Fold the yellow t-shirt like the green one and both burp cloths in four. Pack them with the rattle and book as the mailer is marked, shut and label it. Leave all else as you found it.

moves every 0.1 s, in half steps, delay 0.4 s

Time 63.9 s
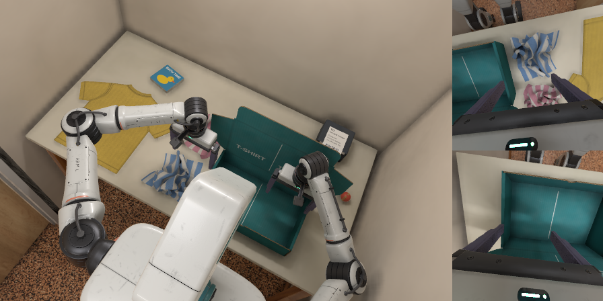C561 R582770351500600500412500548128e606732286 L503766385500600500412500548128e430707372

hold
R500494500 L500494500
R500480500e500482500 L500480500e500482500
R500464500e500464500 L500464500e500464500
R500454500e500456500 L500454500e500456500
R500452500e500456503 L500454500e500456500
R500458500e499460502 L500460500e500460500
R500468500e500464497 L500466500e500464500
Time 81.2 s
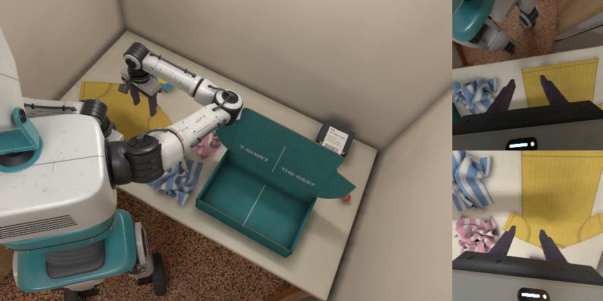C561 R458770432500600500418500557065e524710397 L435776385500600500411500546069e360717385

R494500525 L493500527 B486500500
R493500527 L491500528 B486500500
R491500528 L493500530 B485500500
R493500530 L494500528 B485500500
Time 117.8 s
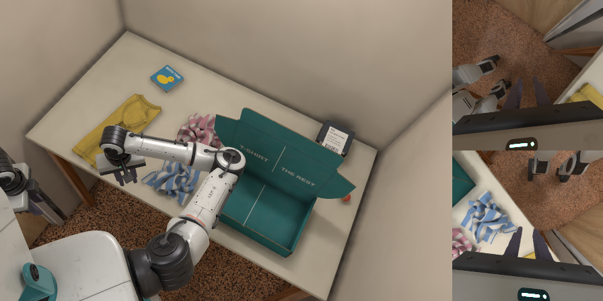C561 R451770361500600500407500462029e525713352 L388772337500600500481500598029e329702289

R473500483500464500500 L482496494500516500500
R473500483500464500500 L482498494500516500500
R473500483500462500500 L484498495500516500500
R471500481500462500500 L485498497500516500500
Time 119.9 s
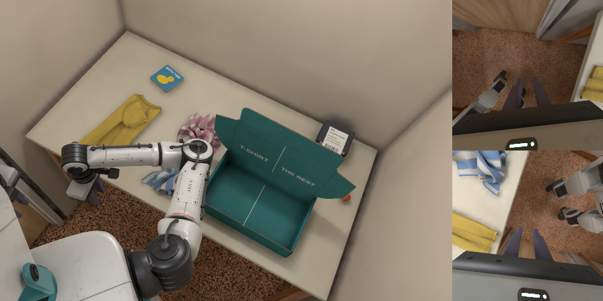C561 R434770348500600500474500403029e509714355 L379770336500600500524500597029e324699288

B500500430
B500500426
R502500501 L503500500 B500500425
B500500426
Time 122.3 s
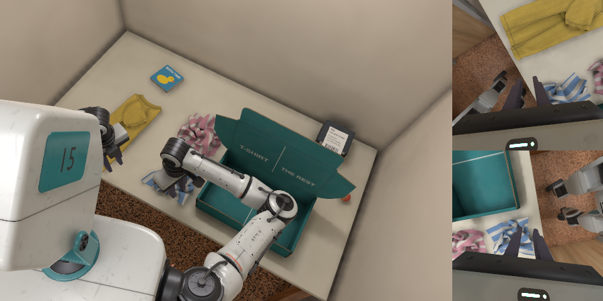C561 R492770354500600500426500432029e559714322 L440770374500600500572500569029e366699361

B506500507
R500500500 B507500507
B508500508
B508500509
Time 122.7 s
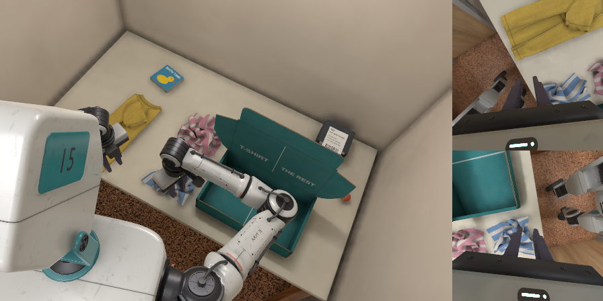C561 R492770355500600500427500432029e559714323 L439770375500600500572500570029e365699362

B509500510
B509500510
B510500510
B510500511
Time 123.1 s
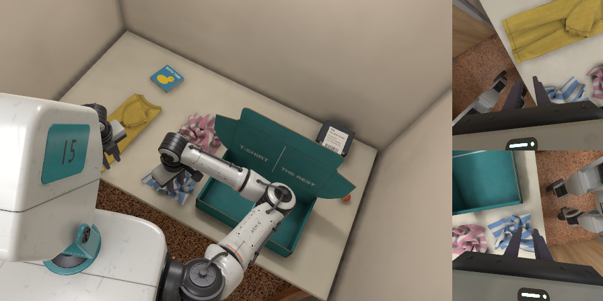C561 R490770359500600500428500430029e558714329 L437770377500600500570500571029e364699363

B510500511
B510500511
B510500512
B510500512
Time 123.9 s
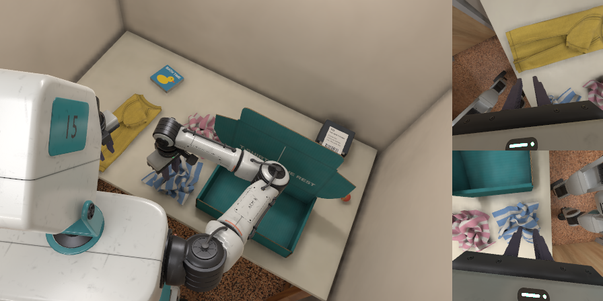C561 R485770370500600500433500426029e555714345 L431770385500600500565500576029e359699365

B509500510
B508500509
B507500508
B506500507
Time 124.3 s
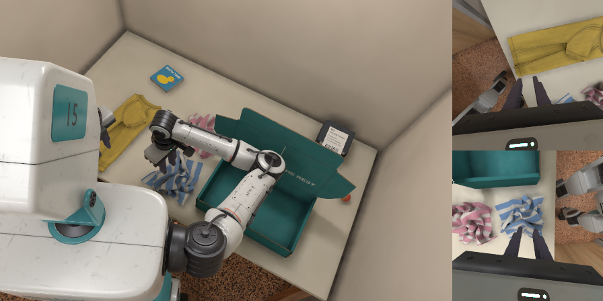C561 R483770376500600500436500423029e553714353 L428770389500600500562500578029e356699367

B506500506
B505500505
B504500504
B503500503
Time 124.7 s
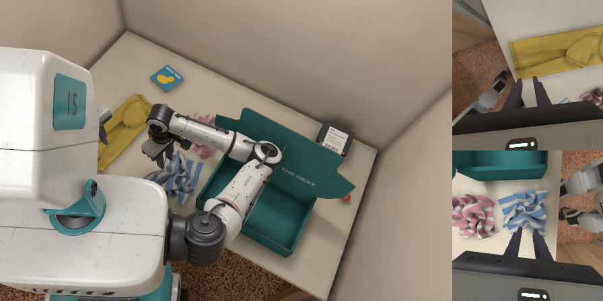C561 R480770381500600500438500421029e551714360 L425770392500600500560500580029e354699368

hold
B500500501
hold
B501500501
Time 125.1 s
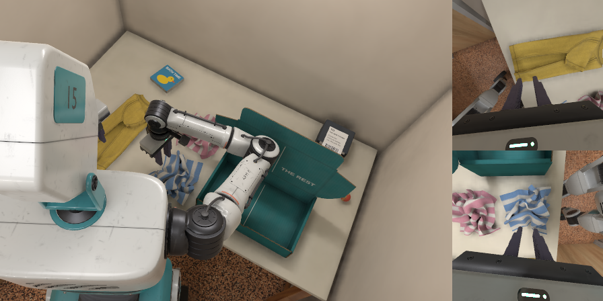C561 R478770383500600500439500421029e550714363 L423770394500600500559500581029e353699368

B503500502
B504500504
B504500504
B504500505
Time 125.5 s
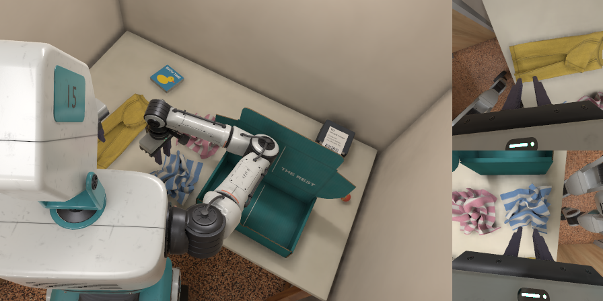C561 R478770384500600500439500420029e549714364 L423770394500600500559500581029e352699368

B504500505
B505500505
B505500505
B505500505
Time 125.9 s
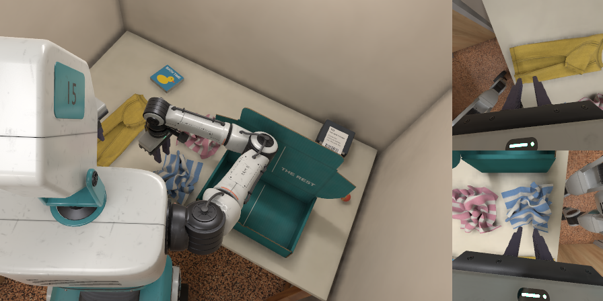C561 R477770386500600500440500420029e548714367 L422770395500600500558500582029e351699369

B504500505
B503500504
B503500503
B503500503
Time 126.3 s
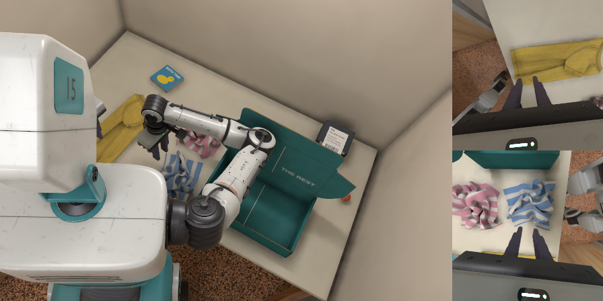C561 R476770388500600500441500419029e548714370 L420770397500600500557500582029e350699369

hold
hold
hold
R478500499 L493502502
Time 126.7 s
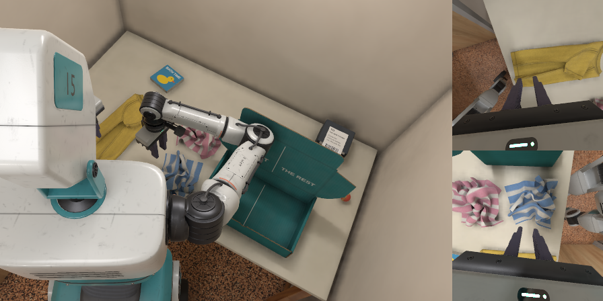C561 R474770390500600500443500418029e546714372 L419770398500600500555500583029e349699370

R456502500502500501500 L482504507498500499500
R434504499503500502500 L473508510498500496500
R418508497502500504503 L468512509498500496503
R414512496502498504500 L470518507498500496500
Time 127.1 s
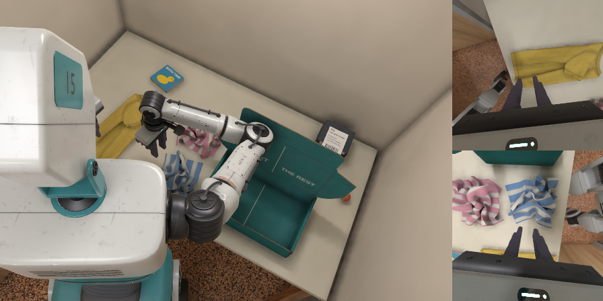C561 R474770390500600500443500418029e545714374 L419770398500600500555500583029e349699369

R416516496502498504500 L471522509498502496500
R420520494504500505500 L472526507497502498500
R423522493504500505500 L478528503497500498500
R428524494502500504500 L480530503498500496500
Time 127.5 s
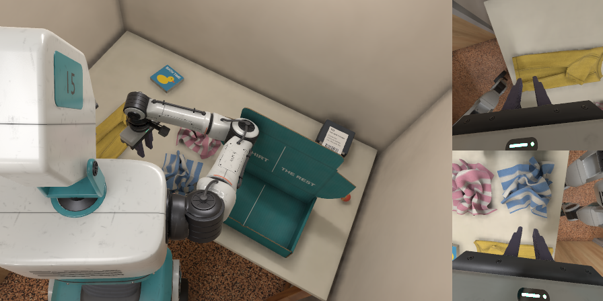C561 R460771390499600501443500418029e534716378 L413772400502600499555500583029e345700367

R432528492502498504500 L482532501
R437540491 L483538500
R444550491 L484542498
R456548492 L490540497
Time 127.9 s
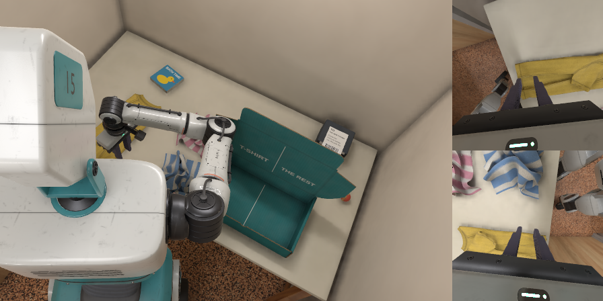C561 R442775389496600503443500418032e519719380 L408777401504600496556500583032e341703364

R470536493 L494530498
R485520497 L498516499
L500504500
hold
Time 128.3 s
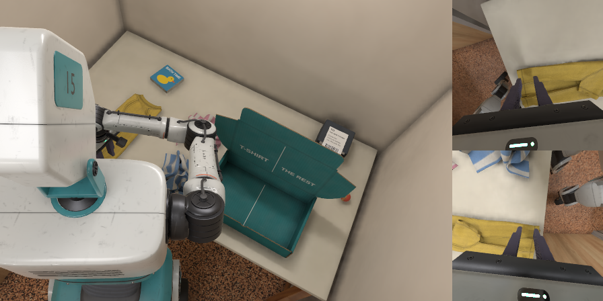C561 R428784387495600504444500417032e506723379 L404786401506600496556500583032e339706361

hold
R500514500 L500512500
R499526502e501504498 L501524498
R499524502 L503524500
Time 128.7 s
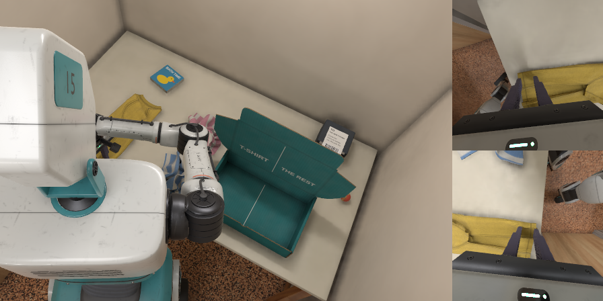C561 R424789386495600504444500417032e503725377 L403790401506600496556500583032e339708360

R499514502 L503516500
R500508500
R500504500500500500503
R500502500500500500493 L501504498498500499493
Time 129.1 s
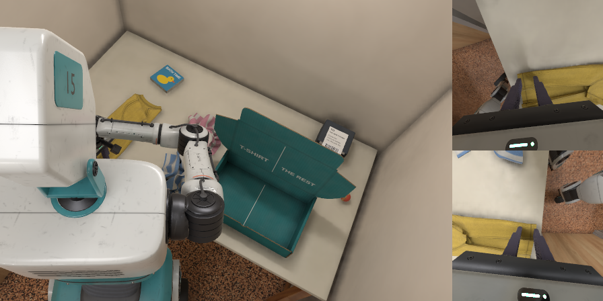C561 R424793386494600504444500417032e502726377 L403793401506600496556500583032e340710360

hold
hold
hold
hold
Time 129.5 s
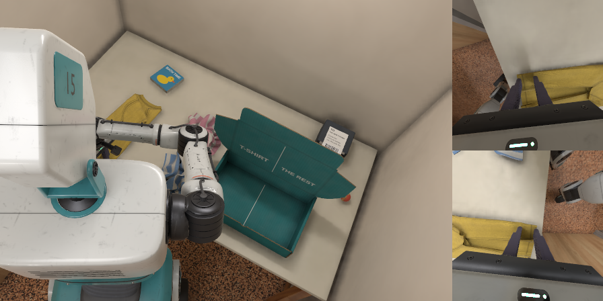C561 R424794386494600504444500417032e502726377 L403794401505600496556500583032e340710360

L498504499500500500497
hold
hold
hold
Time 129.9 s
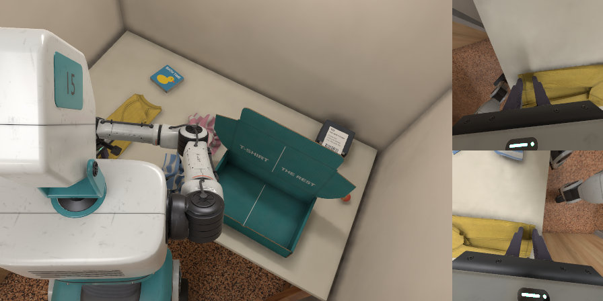C561 R424794386494600504444500417025e502726377 L403794401506600496556500583025e340710360

hold
hold
L498504499500500500503
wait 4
L498504499500500500497
hold
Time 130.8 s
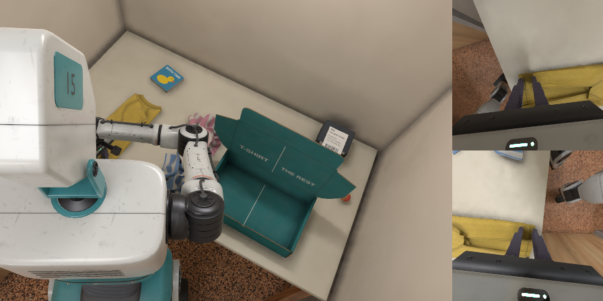C561 R424794386494600504444500417025e502726377 L403794401506600496556500583023e340710360

hold
L498504499500500500509
hold
hold
hold
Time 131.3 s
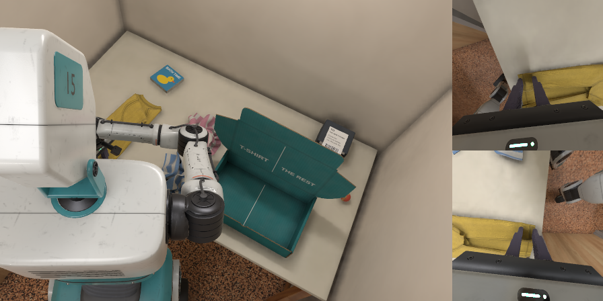C561 R424794386494600504444500417025e502726377 L403794401506600497556500583025e340710360

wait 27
R502502501500500500493 L500504500497500500494
L502504501
R502502504500500500490 L502504504500500500490
R504502505500502500490 L502504504501500498490
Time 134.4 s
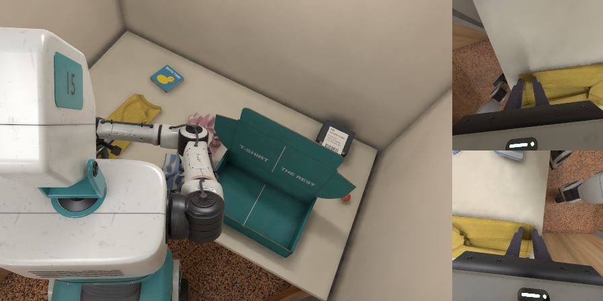C561 R424794386494600504444500417025e502726377 L403794401506600497556499583024e340710360

R504502508500502500490 L502504504500500500493
R504502508 L502504507
R504502508 L502504507500500500493
R505502506500500500492 L504504505
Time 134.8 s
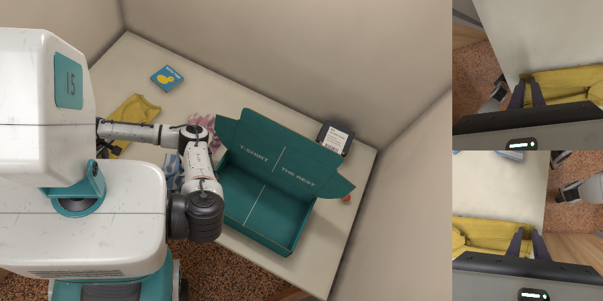C561 R424794386494600504444500417025e503726377 L404794401506600496556500583015e341710361

R505502506500500500492 L504504505500500500494
R502502504500500500495
hold
hold
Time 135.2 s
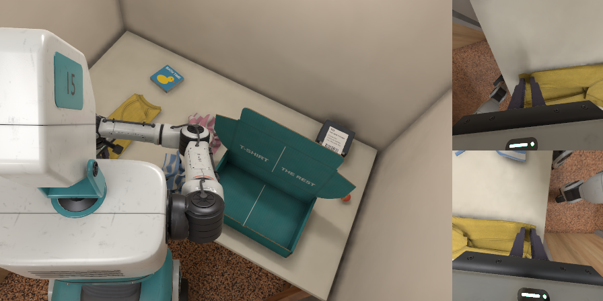C561 R425794387494600504444500417015e503726377 L404794402506600496556500583012e342710361

hold
L500504503500500500490
Le499494502
hold
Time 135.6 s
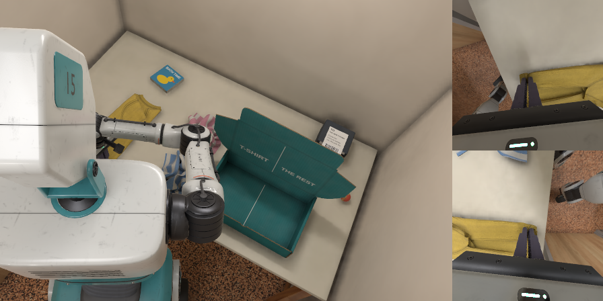C561 R425794388494600504444500417005e504726377 L405794403505600496556500583006e342710362

hold
hold
hold
R504490505 L502492504
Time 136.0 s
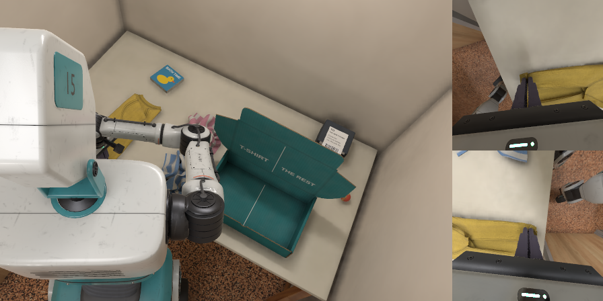C561 R425794388494600504444500417002e504726377 L405794403505600496556500583004e343710362

R509476512 L507478510
R515462521 L516462519
R518454526 L521452528
R523452532 L526450536
R527454537 L526454539
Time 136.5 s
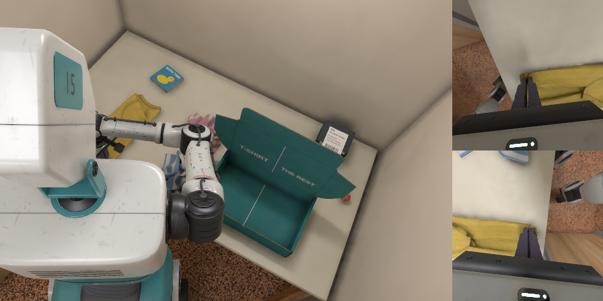C561 R426792389494600504444500417002e504726377 L405793404506600496556500583004e343709362

R526452539501500498500 L526454539503500500500e526476522
R526452539502500497500 L526452539505500496500e523474519
R526454539505500496500 L526454539505500496500e523476519
R528458540505500496500 L526456539505500496500
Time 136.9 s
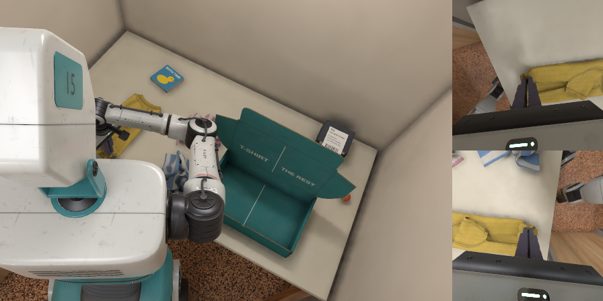C561 R431782395494600504444500417002e508721380 L410782410506600496556500583004e347706367

R531460545508502493500 L530458544509500494500
R530464547510502493500 L531464545510500493500
R519478529 L519480529508500496500
L507494510
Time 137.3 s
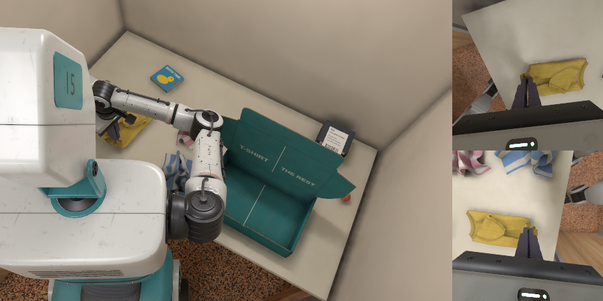C561 R437771405496600507444504417002e512714383 L417771420508600499556496583004e354700373

R500500500501500498500
hold
hold
L500500500
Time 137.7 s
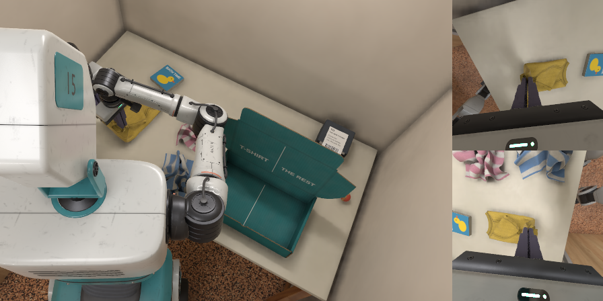C561 R442766412499599511443509418002e514710384 L421766426511599504556490582004e357698374

hold
R509502514504500498500 L509500514502500497500
R524502538509500494500e510484503 L524502538510498493500
R535510553514502491500 L536512552514498491500
R537524554516502489500 L538524553516500489500
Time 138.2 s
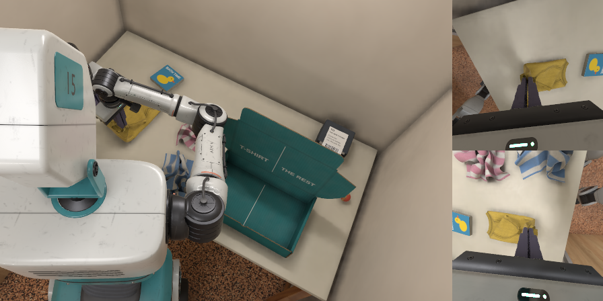C561 R442766411500599512443510418002e513710384 L421766426511599504556490582004e357698374

R535534550514500491500 L535534550516500489500
R532538548513500492500 L532536548514498491500
R530542544513502492500 L530540544513498492500
R529544541513502492500 L528546543513498492500
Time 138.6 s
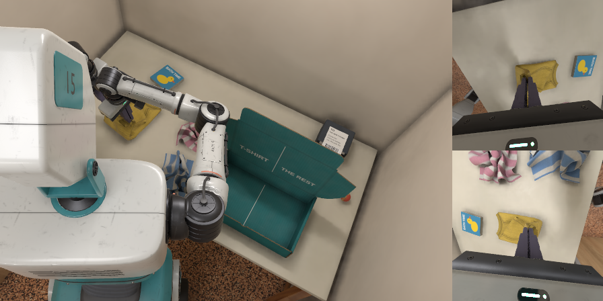C561 R448769421506598521444521420002e515708384 L428769436517598513554480582004e362701376

R528546540513500492500 L526548542513498492500
R526548539512500491500 L526548539513500492500
R522542531509500494500 L523540532512500494500
R515530523508500496500 L517530525509500494500
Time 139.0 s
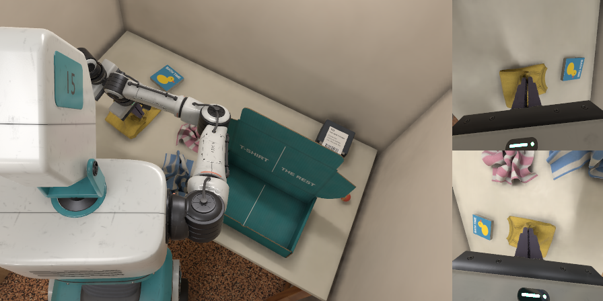C561 R455778431512595530445532423002e516711383 L435778446523595522551469580004e368707377

R509518514 L509518514
R502508504503500500500
hold
hold
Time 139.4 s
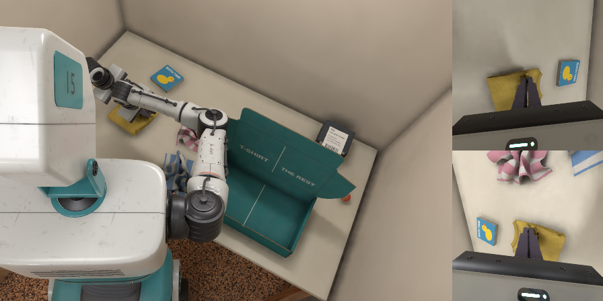C561 R460787439517592536446540425002e516714382 L440787453528592529550460577004e374713376

hold
L500502500
hold
hold
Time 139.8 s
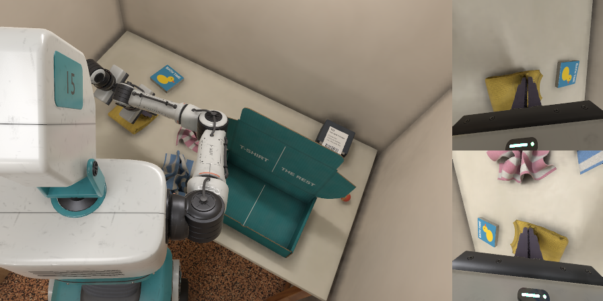C561 R460788439517591537447540426002e516715382 L440788454528591530549460577004e375713376

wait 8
R500500500500500500540 L500498500500498500540
R500498500500500500540
R500496500500502500540 L498496499
R500496497500502500540 L497496498
R496496495500500500530 L495494496
R495494494 L495494494
